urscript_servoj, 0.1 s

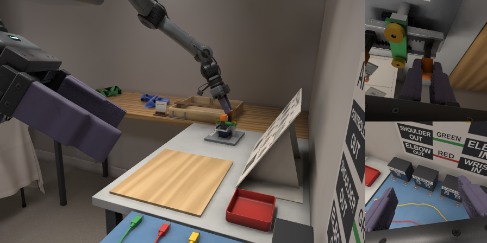R joints -21 117 -54 127 45 -5 -106, 374 -435 1178, 79 27 -55, 38 -92 9, 94. L joints 3 66 -29 59 -33 11 52, 419 646 940, 49 -10 -86, 21 98 0, 17. Torso joints 735. Base. Camera 506 -677 1263, -22 94 -28, 97 23 3
servoj([-0.3606, 2.0375, -0.9512, 2.2195, 0.7926, -0.0947, -1.8527]) # right
rq_move(0) # right
servoj([0.0555, 1.1590, -0.5086, 1.0382, -0.5727, 0.1837, 0.9115]) # left
rq_move(209) # left
set_torso([0.735])
set_base([0.000, 0.000, 0.0000])

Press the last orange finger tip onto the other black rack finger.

servoj([-0.3596, 2.0412, -0.9535, 2.2197, 0.7943, -0.0932, -1.8507]) # right
servoj([0.0696, 1.1427, -0.5197, 1.0179, -0.5735, 0.1805, 0.8983]) # left
rq_move(255) # left
